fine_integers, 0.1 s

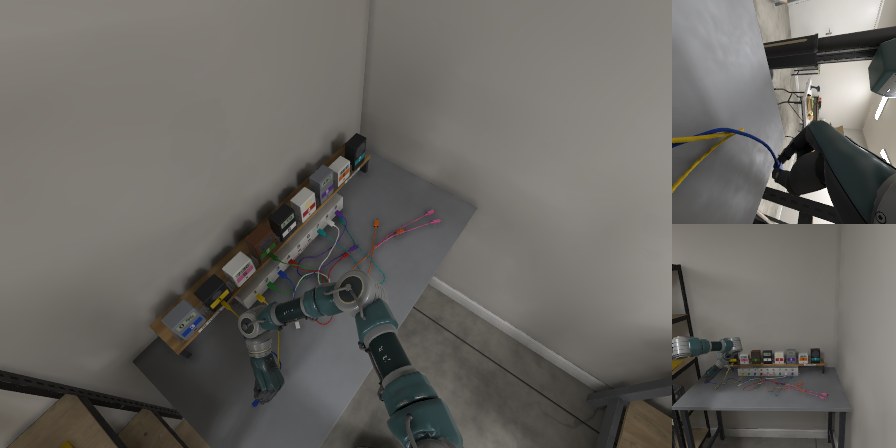R 443 -268 83, 35 61 -71, -86 51 1, 1, tips 16 35 125, 16 56 126, 7 45 63, -10 43 56, -22 42 51. Base. Camera 225 -186 1119, 7 -55 -83, -99 -13 0
44330,-26842,8278,-11986,21011,5065,93,1591,3469,12450,1583,5642,12637,671,4482,6284,-979,4262,5593,-2212,4203,5104,0,0,0

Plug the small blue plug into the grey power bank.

47724,-28363,9110,-8586,22298,3679,0,1900,5881,11509,2082,3193,11580,666,4452,6339,-993,4207,5640,-2155,4127,5126,2,5,2
